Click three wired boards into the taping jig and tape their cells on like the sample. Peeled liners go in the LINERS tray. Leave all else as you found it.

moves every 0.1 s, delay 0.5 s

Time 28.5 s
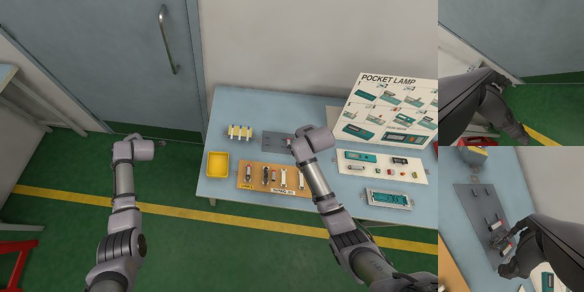C565 R586694342541591489483519597039t515509624i524583626m505543575r489540566l473537559e583650244 L405706339480598497561510422096t515512623i526395624m505394625r484394622l460398603e437638241

R484508509508507495500
R490511505505504497500
R495511502
R499507500
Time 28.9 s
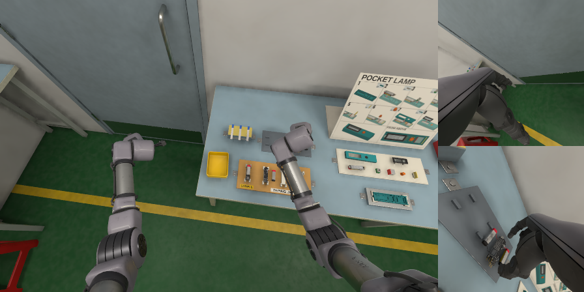C565 R580694347548588492506506600039t515509624i524583626m505543575r489540566l473537559e568653247 L405706339480598497561510422096t515512623i526395624m505394625r484394622l460398603e437638241

hold
hold
hold
hold
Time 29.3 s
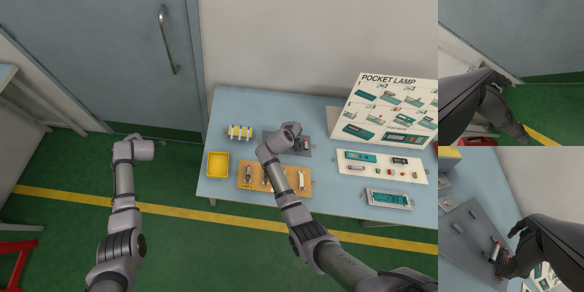C565 R574697350552585496517494598039t515509624i524583626m505543575r489540566l473537559e558653249 L405706339480598497561510422096t515512623i526395624m505394625r484394622l460398603e437638241

R500500500500500497500
R500501500500500495500
R499503500500500492500
R499504499499500490500
R499504499499500488500
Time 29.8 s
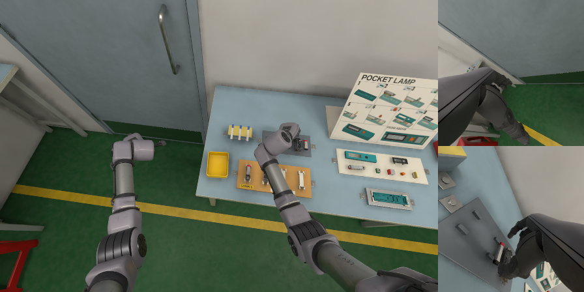C565 R573699351553585496517494598039t515509624i524583626m505543575r489540566l473537559e557653249 L405706339480598497561510422096t515512623i526395624m505394625r484394622l460398603e437638241

R499504500499500488500
R499504500499500488500
R499504499499500488500
R499504499499500489500
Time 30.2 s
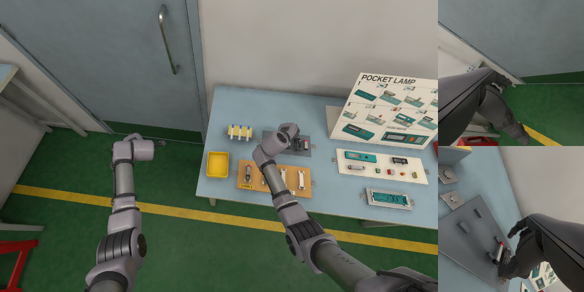C565 R574700350560580496516492598039t515509624i524583626m505543575r489540566l473537559e556653249 L405706339480598497561510422096t515512623i526395624m505394625r484394622l460398603e437638241

R500504499499500490500
R500505500500500492500
R500506500500499495500
R500506500500499496500
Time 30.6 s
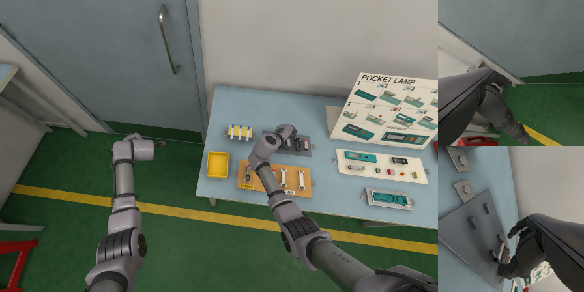C565 R574701350572569495515491598039t515509624i524583626m505543575r489540566l473537559e553652251 L405706339480598497561510422096t515512623i526395624m505394625r484394622l460398603e437638241

R500505500499500497500
hold
hold
hold
